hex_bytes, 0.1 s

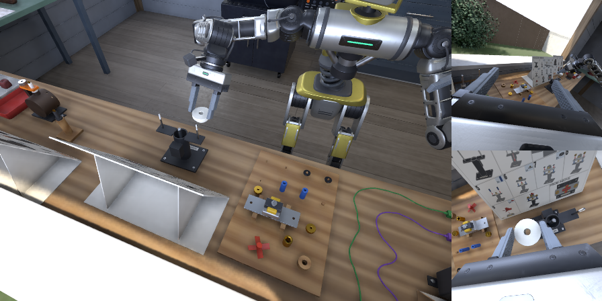R -71 481 543, -26 85 -46, -87 0 49, 52. L 499 352 418, -91 7 -41, -41 -10 91, 110. Base. Camera 716, 0 77 64, 100 0 0

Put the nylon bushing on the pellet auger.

8359128457CF7FC8559DC800800800800800800000800800800
